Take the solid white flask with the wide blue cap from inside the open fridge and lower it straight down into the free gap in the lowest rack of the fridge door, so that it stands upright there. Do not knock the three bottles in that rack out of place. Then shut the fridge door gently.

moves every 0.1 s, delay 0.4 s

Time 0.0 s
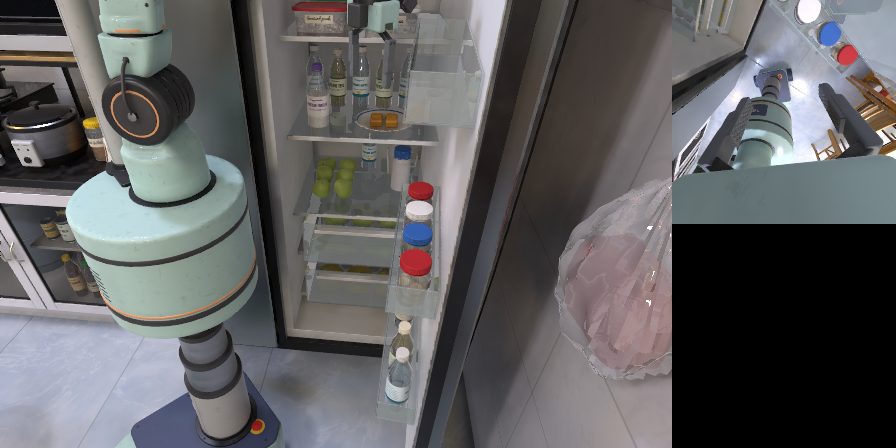C536 R516561451500600500562500422080e430465436

hold
R500501500
R500504500e500505500
R500510500e500510500
R499516500e499517500
R499521500e499522500
R499526500e500526500
R500531499e502528500
R500533499e503528500
R500531499e502527500
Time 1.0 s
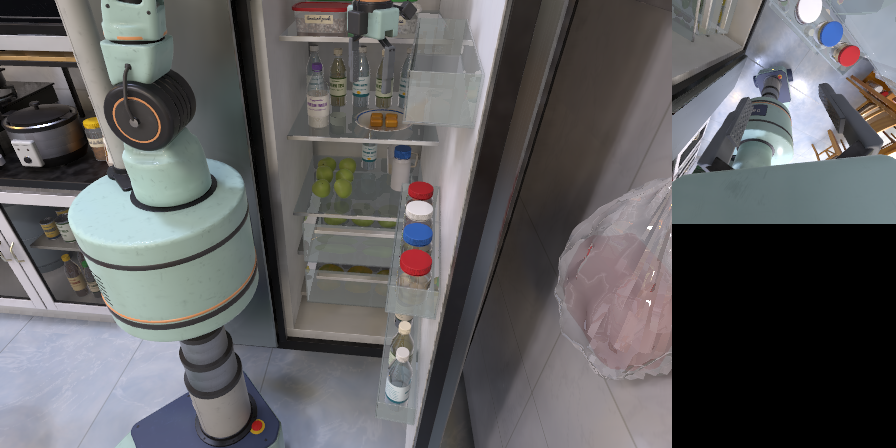C536 R516564451500600500562500422080e430467436

R500528500e501526500
R500526500e500526500
R500525500e500526500
R500526500e500526500
R500525500e499526500
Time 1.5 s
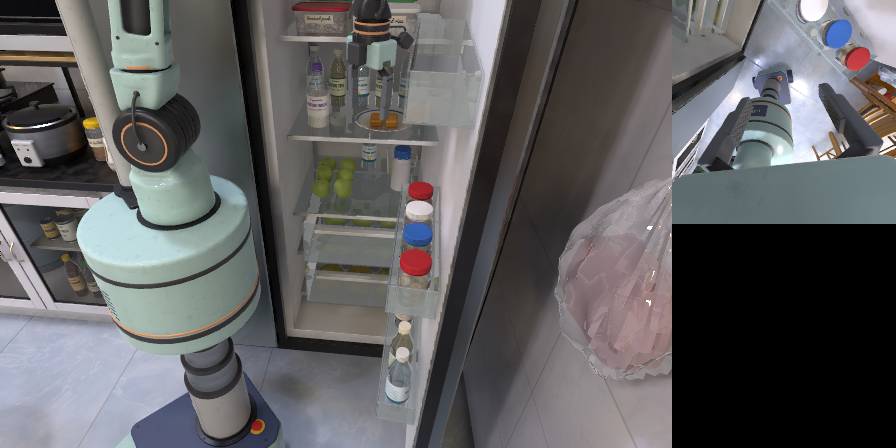C536 R516578450500600500562500422080e431478436

R500526500e500527500
R500525500e499527500
R500526500e500527500
R499525500e499527500
R499527500e500527500
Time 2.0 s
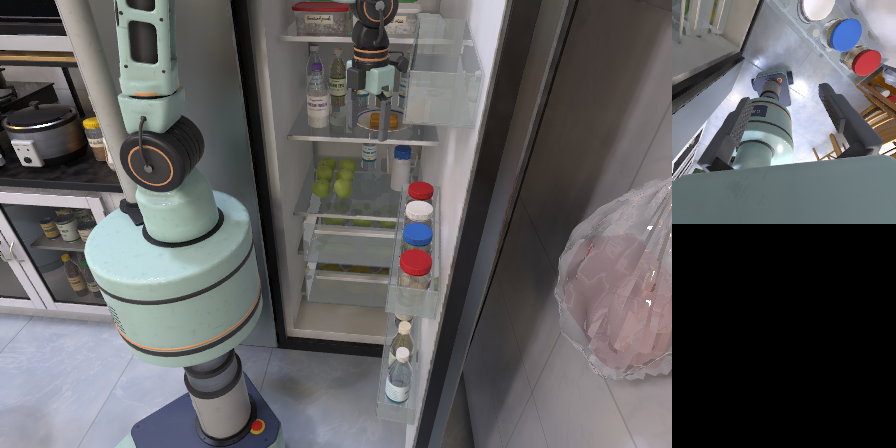C536 R516589450500600500562500422080e431489436

R500526500e499527500
R500527500e500527500
R500527499e500527500
R500527500e500527500
R499527500e500527500
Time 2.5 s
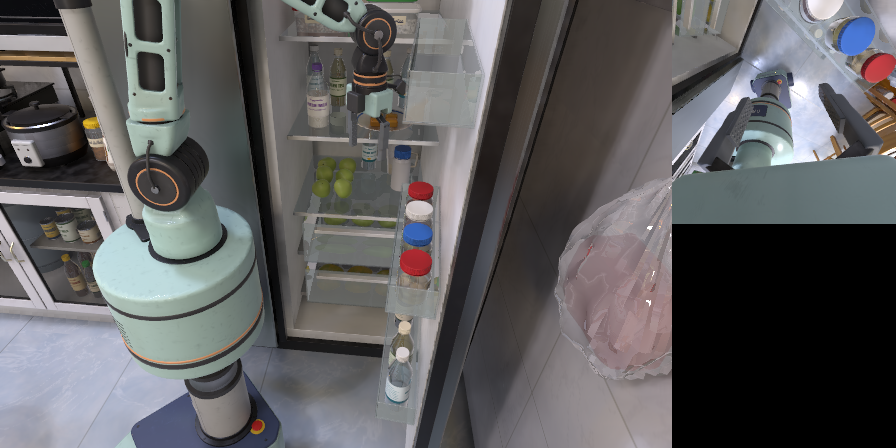C536 R516600451500600500562500422080e431501436

R500526500e500527500
R500526501e500527500
R500526500e500527500
R499526500e499527500
R500523499e498527500
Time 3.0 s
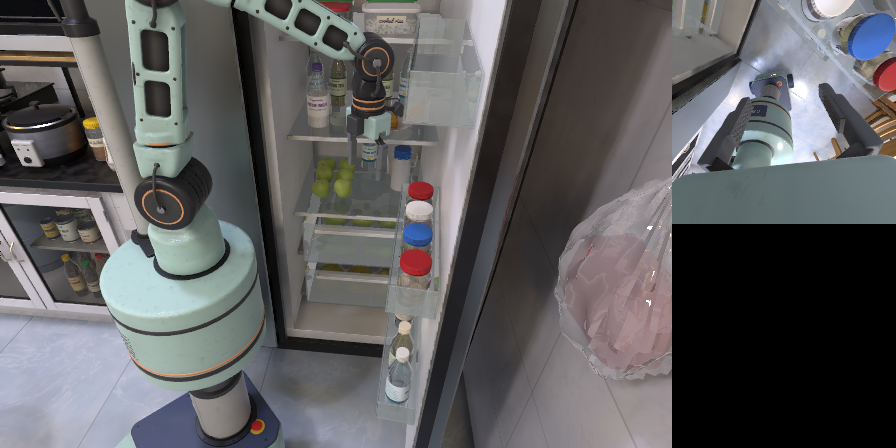C536 R516612450500600500562500422080e431512436

R500519499e497525500
R500512499e498519500
R499507500
hold
hold
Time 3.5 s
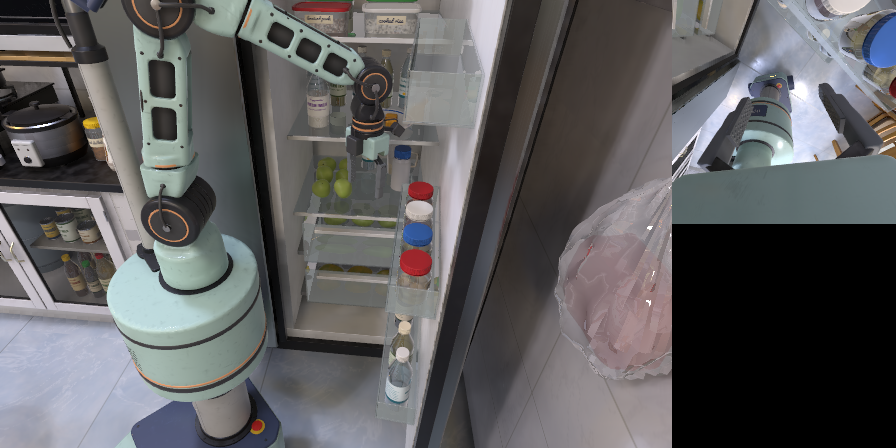C536 R516622451500600500562500422080e431524436

hold
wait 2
R502504506501499499500
R503508513502498497500
R506515525504495495500
R507520534506494493500
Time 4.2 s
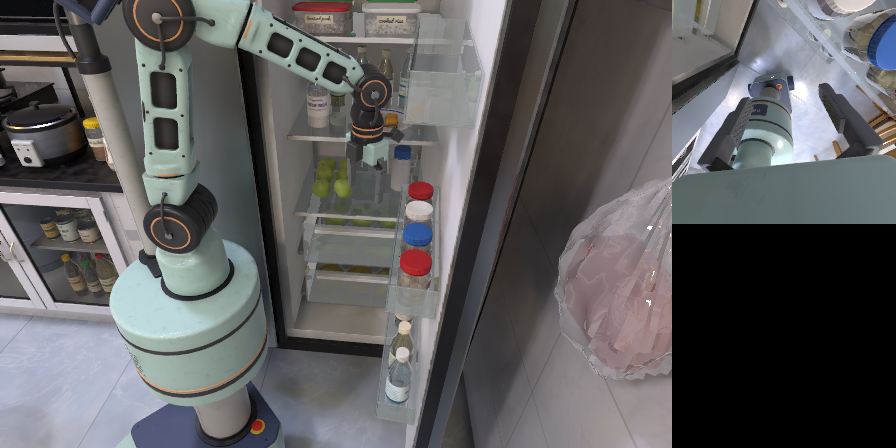C536 R516625451500600500562500422080e430528436

R510526546509492491500
R512531555511492489500
R514533562512491487500
R515533565513491487500
R516532566514492487500
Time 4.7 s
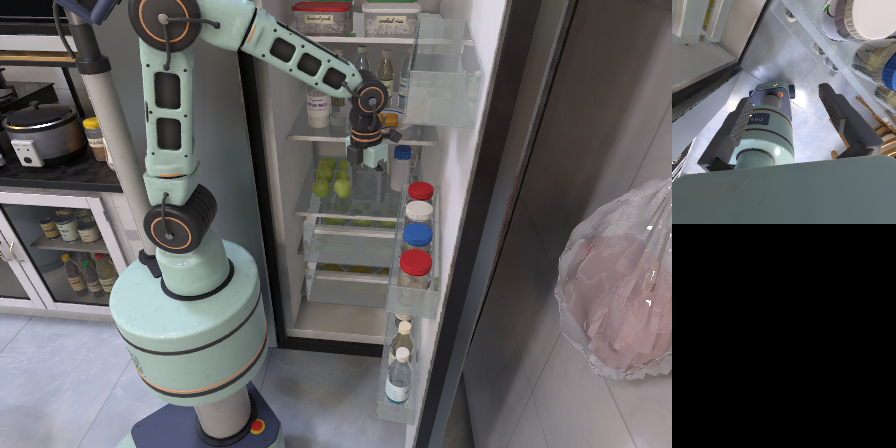C536 R518629457504600504566500424080e432528436

R516530567515493487500
R516529567515494487500
R516528568515494487500
R517526568516495487500
R518525568516496487500
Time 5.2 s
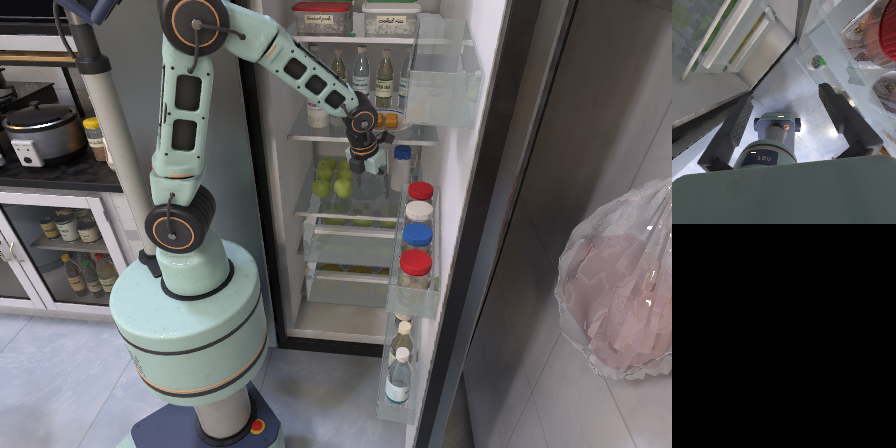C536 R524644485521595524575500434080e441530439

R518523569517497488500
R518522570517497488500
R519521570518498488500
R519520569518499487500
R519519569518500487500
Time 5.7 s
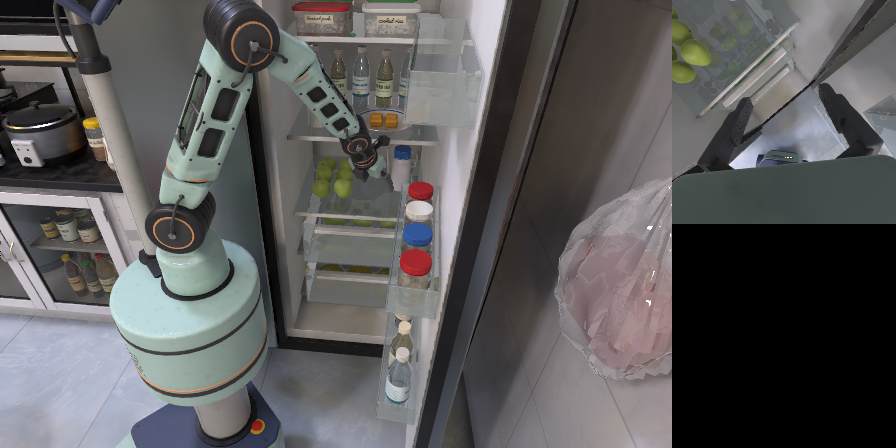C536 R530654510533584543580500439080e459537440

R519518569518500487500
R519517569519500487500
R519516568519501486500
R519516568519501486500
R518515567518502486500
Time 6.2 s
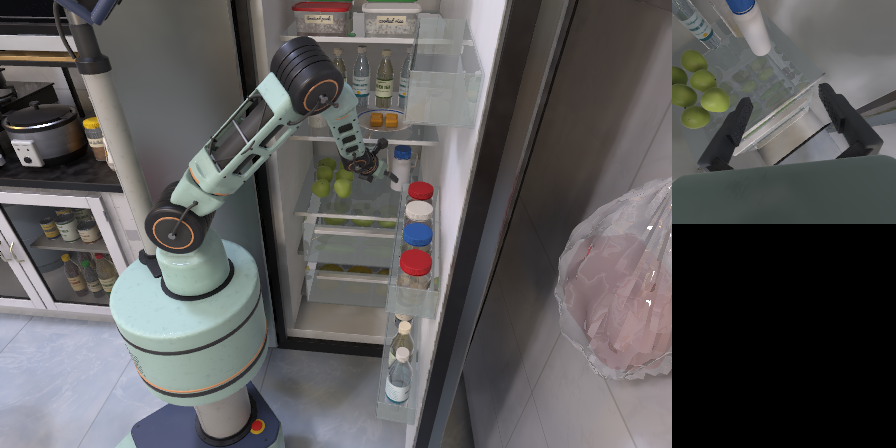C536 R539665542546562564581500442080e487556441

R517514564518502487500e526575535
R515513558517502488500e519573534
R512511549514501490500
R509510539512500491500
R505507528508500493500
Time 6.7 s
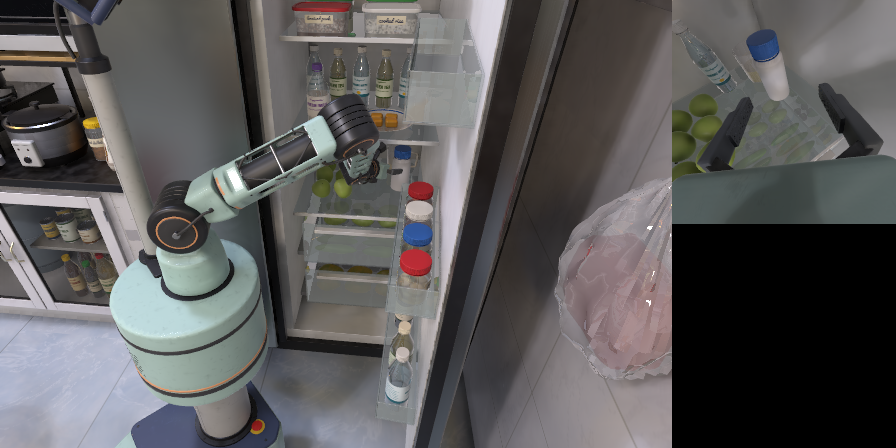C536 R547671570556534575580500441080e506586452

R502506518506499495500
R501503510
hold
hold
hold
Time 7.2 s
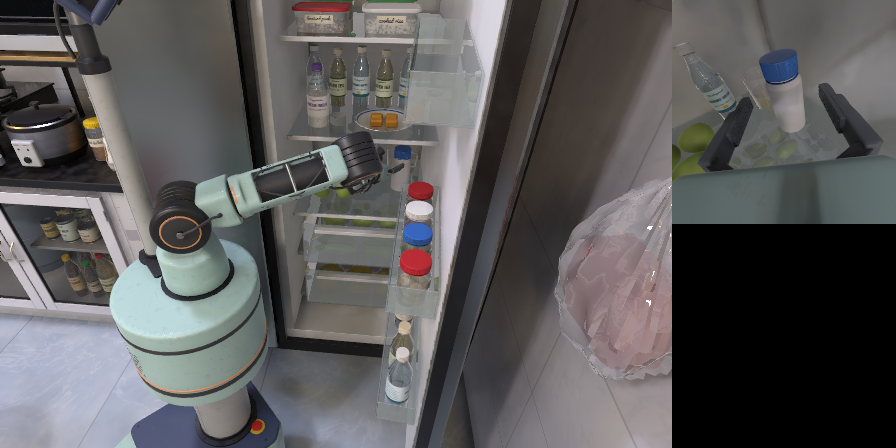C536 R551676589560513579580500440080e511610465

R504499504500499500500
R509499510500497500500
R516498520500496500500
R521498527500496500500
R523498533500497500500
R524499534500498500500e493522523
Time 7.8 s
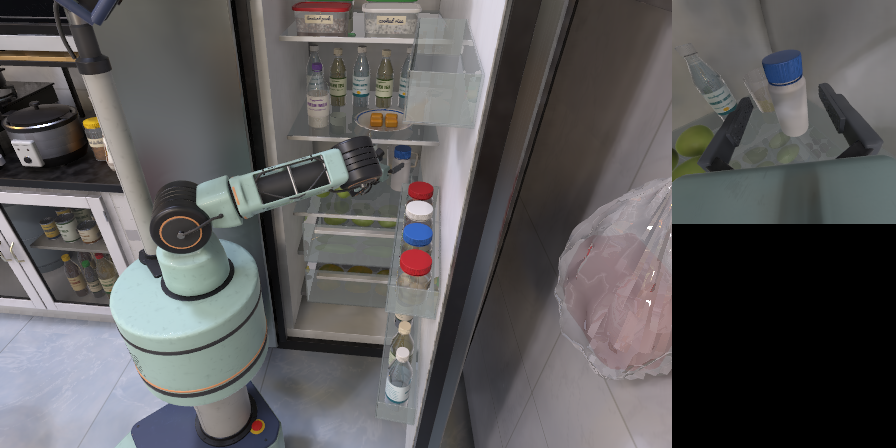C536 R551677591559511580580500440080e511614467

R522499532
R520500528
R516499525
R514499522
R511500517
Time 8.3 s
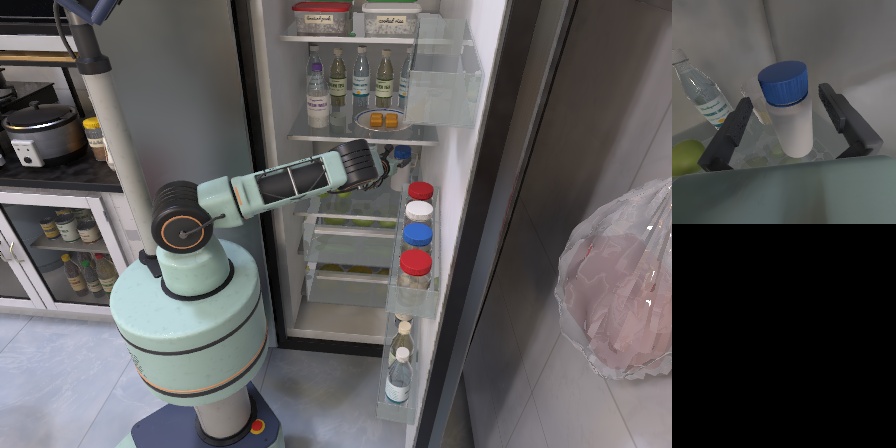C536 R560676602555511583583500444080e509619474

R508499512
hold
hold
hold
R500499500500500500460
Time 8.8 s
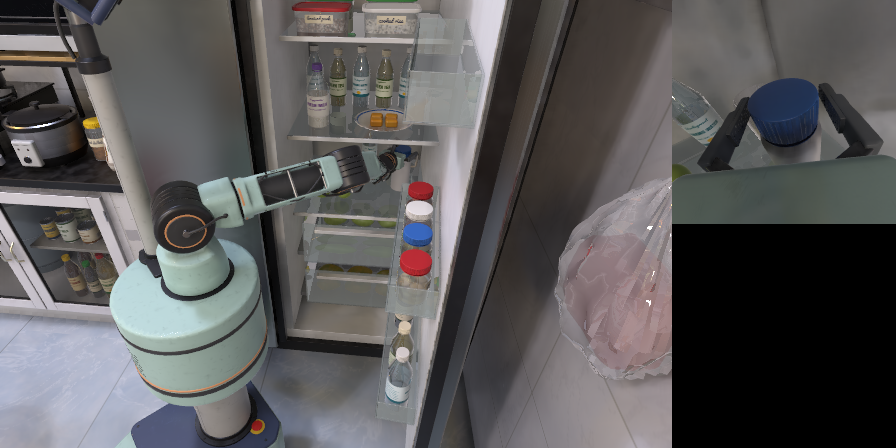C536 R567676612555511583583500445080e505627483

R500499500500500500460
R500499500500500500460
hold
R500500500500500500460
R500500500500500500490
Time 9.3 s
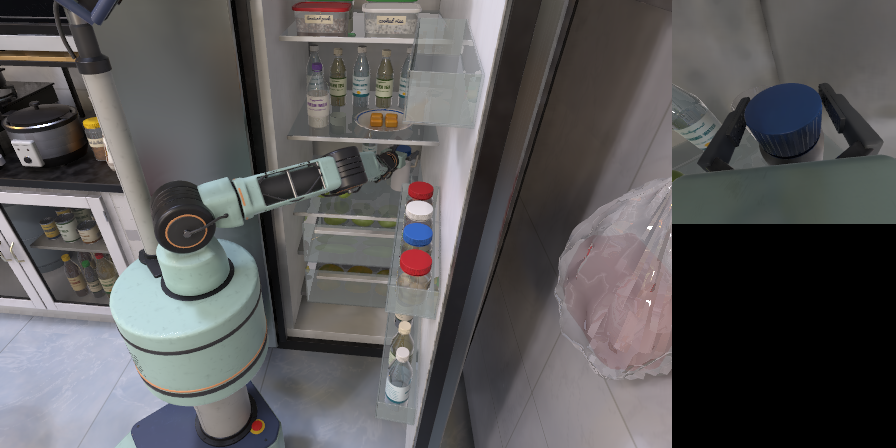C536 R568676614555511583583500445080e504628485

R500500500500500500490
R500500500500500500490
hold
hold
hold
hold
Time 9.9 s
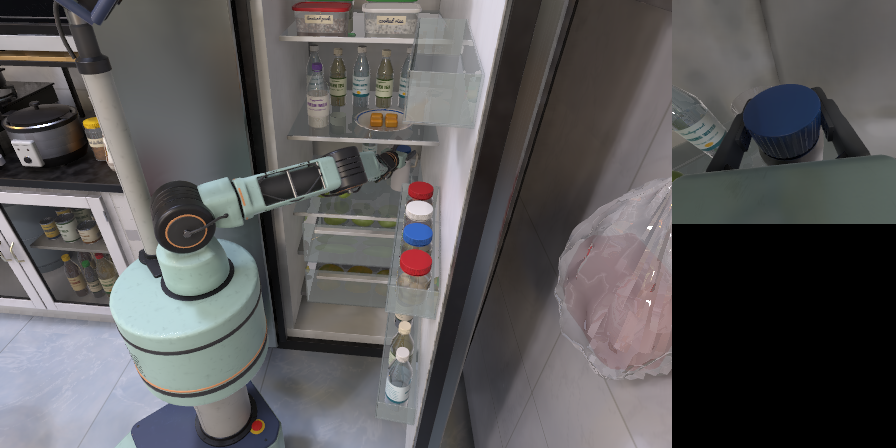C536 R568676614555511583583500445060e504628485

hold
R498495497
R495490494
R490489484
R484489475
R478492463500501500500e514472466
R473492454500502500500
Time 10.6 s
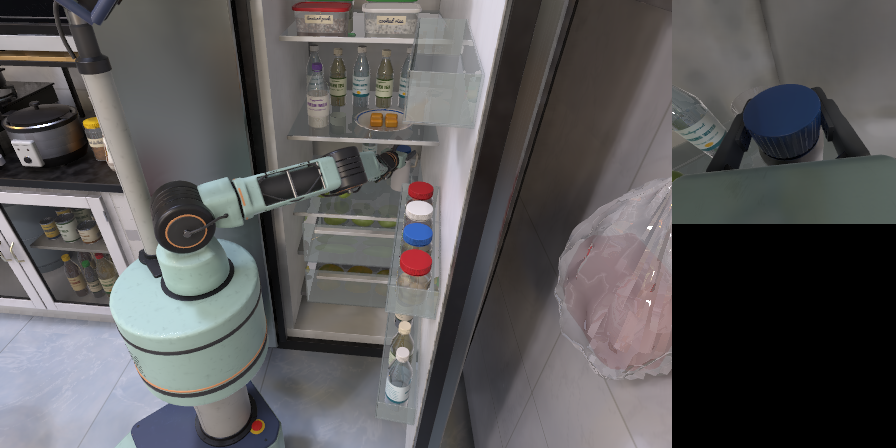C536 R568676614555511583583500445060e504628485

R471491445500503500500
R470490440501503500500
R471489437
R473490436e507471450
R475490436500499499500e506475446
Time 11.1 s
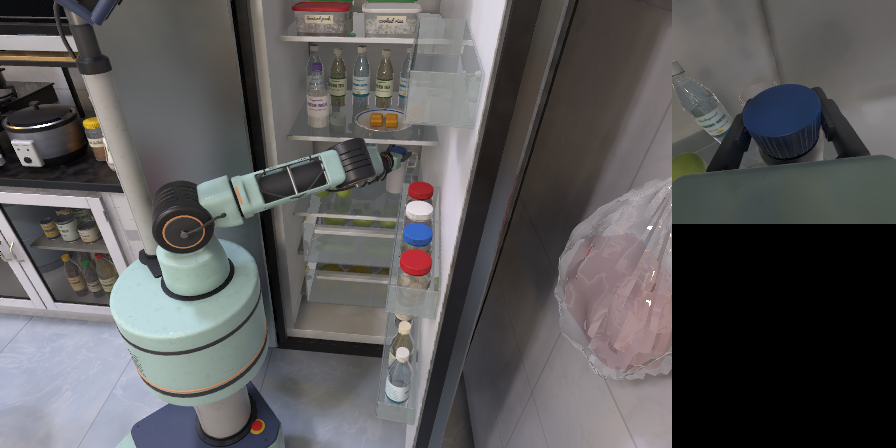C536 R561673603556511582583500444060e509618474

R477490435500498499500
R479490434500497500500
R481491433501497500500
R483492433501496500500e496483438
R485494432501495500500e493486436
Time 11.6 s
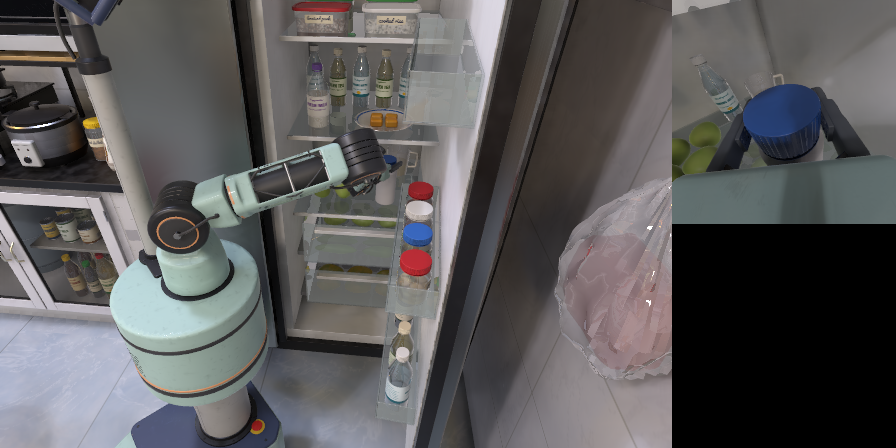C536 R550670580558511581581500442060e512604454

R487494432500495500500e490488433
R488495432500494500500e486489433
R489497432500495499500
R490499431500495499500
R491501431501496500500
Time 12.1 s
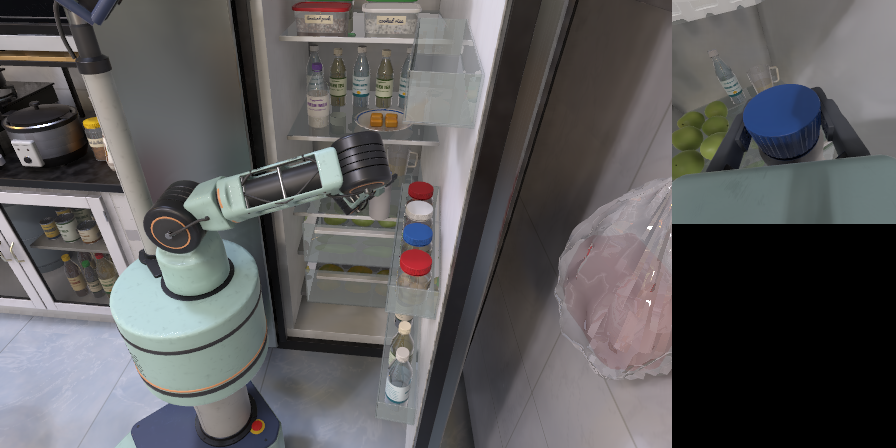C536 R542667552555511583583500445060e511595430

R493503430501496500500
R494507430
R495510430500500500500
R496514431500503500500e470506447
R497517432500506500500e470509451
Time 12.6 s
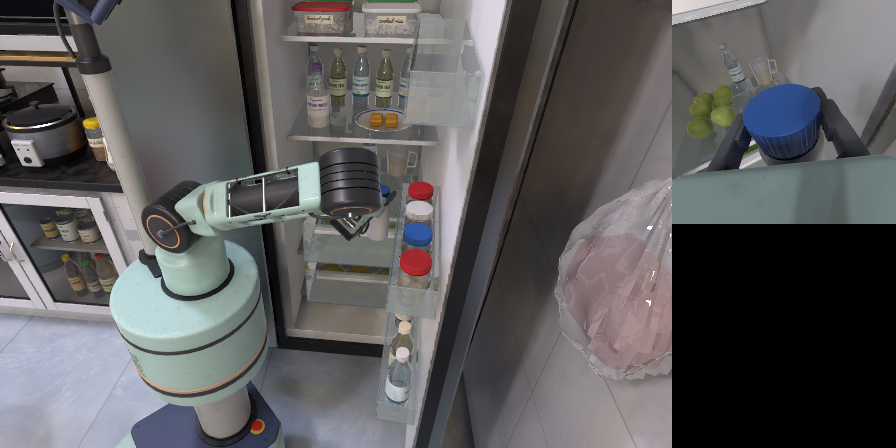C536 R537666523549511587587500451060e504591402

R499522433500511499500
R500526436500515499500
R500529443500519500500
R502529451500522500500
R503527461500524500500
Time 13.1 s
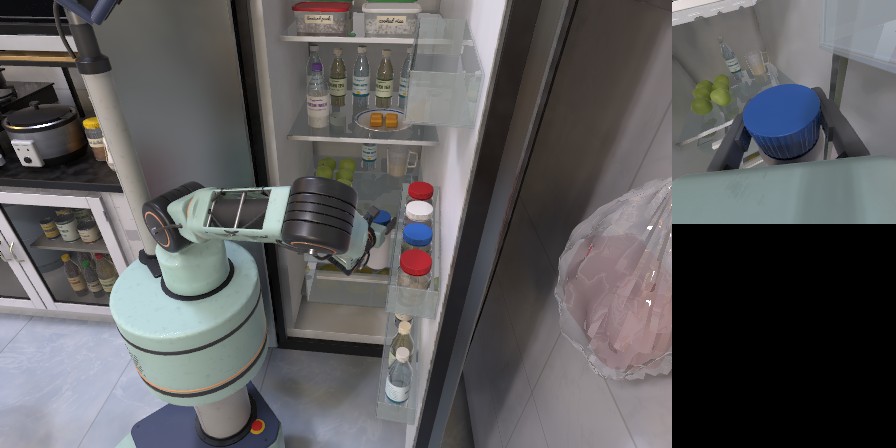C536 R535670491549511586587501450060e492592379

R505525468500524500500
R506523473500524500500
R507521477500523500500
R508518480500523500500e507541498
R508516483500522500500
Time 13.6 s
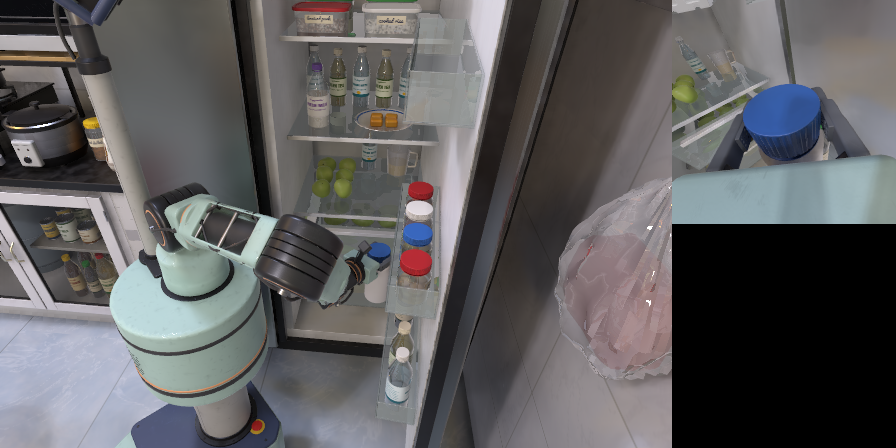C536 R535682468570510570571500429060e486602366

R509514485500522501500
R509512487500521500500
R511510488500520500500
R512509488500519500500
R513507489500519500500
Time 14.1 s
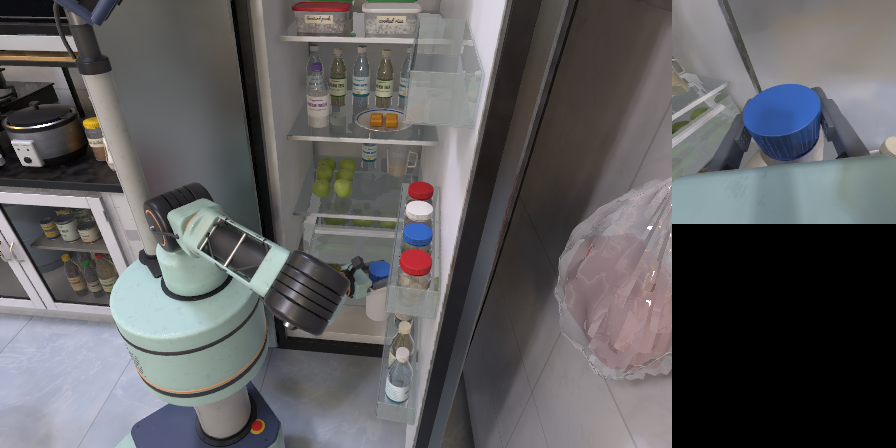C536 R538691458590510543543500410060e488618365

R513506489500518500500e506531510
R513504491501517500500
R514503491500516500500
R515502492500515500500
R517501492500513500500
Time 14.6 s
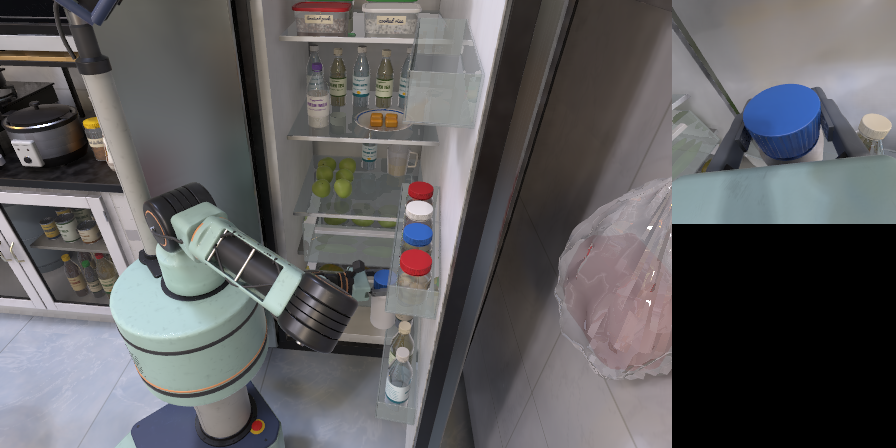C536 R543695452598511516516500401060e492632368

R521500493
R524499493500504500500
R522498495e499497498
R516499497e499498498
R508499498
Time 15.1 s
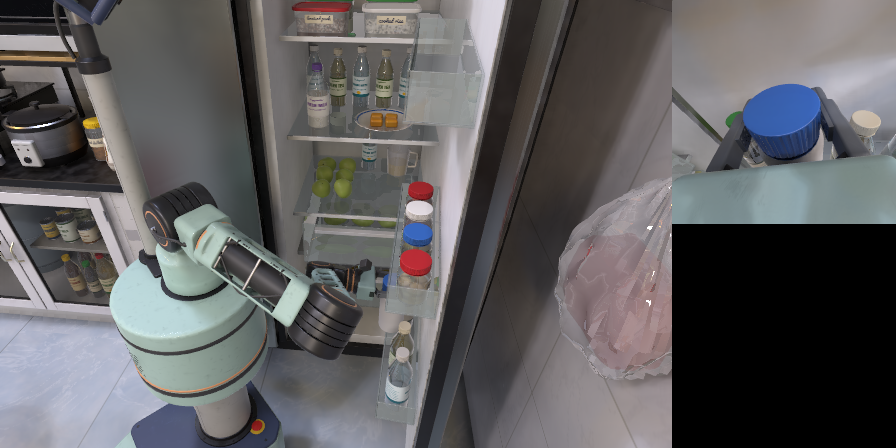C536 R549697448599510493493500400060e495642372

hold
hold
R500499500
hold
hold
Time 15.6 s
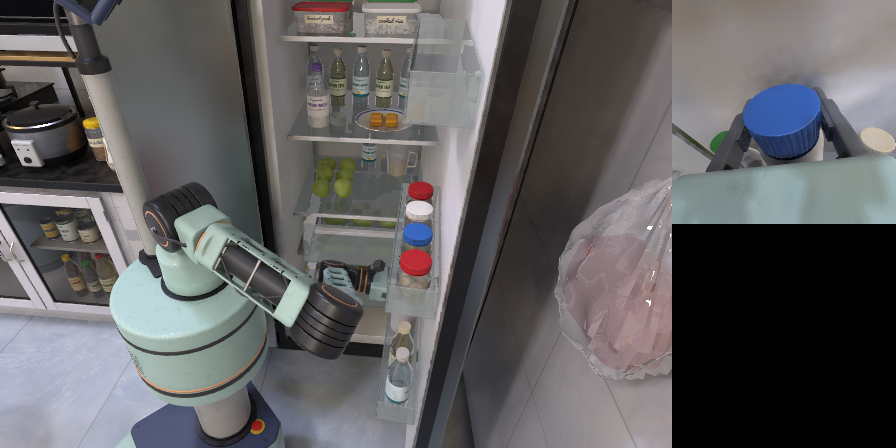C536 R557697446599511489489500401060e495642373

R500505500
R500512499
R500522499
R500527499
R500532500e500523507
R500533500e499525507
R499532501
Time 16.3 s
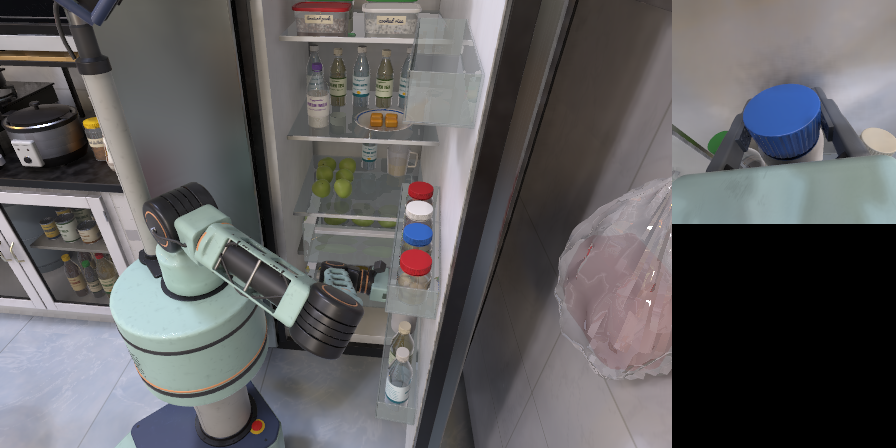C536 R557699446599511489489500401060e495642373

R499530501
R499525500
R500520499
R500514500
R500510500
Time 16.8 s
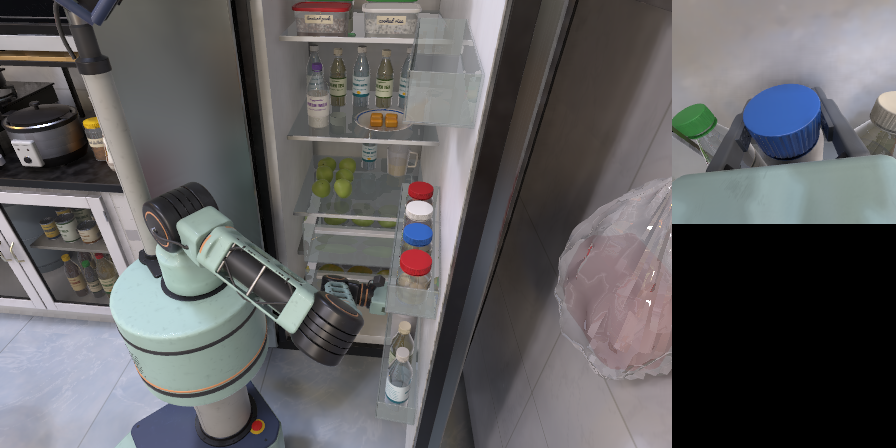C536 R558711446599510489489500401060e495651376

R500506500
hold
hold
R499502500500500500518
hold
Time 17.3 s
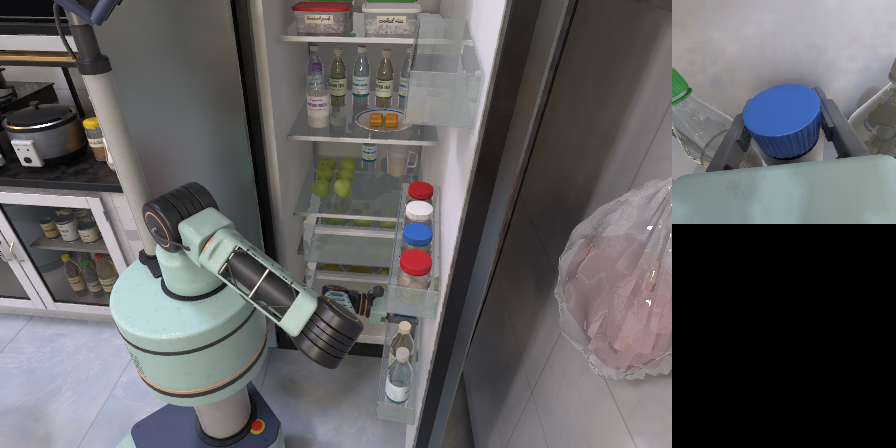C536 R558720446599510489489500401060e495656378

hold
hold
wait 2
R499499500
R493498501
R486495502
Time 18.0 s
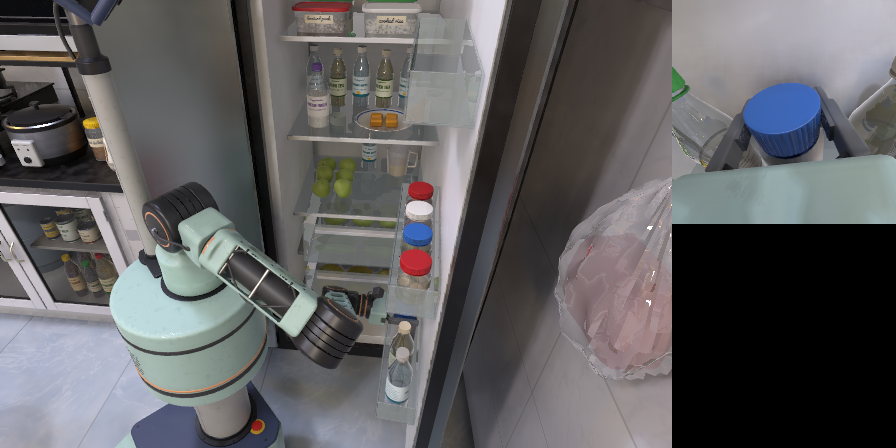C536 R557721446599511489489500401070e495657378

R475492503e495504496
R468489504
R461488504
R459486504
R466486502500498500500
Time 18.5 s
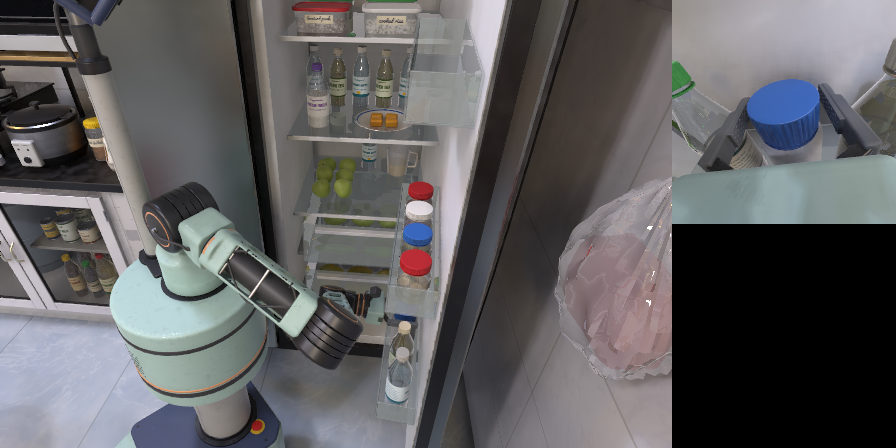C536 R555720446599510489489500401078e495657378

R477483499500495499460
R491475491500489498460e495465480
R499465485500485497460e491445471
R505454477500481497500e483423463
R508448473500480497500
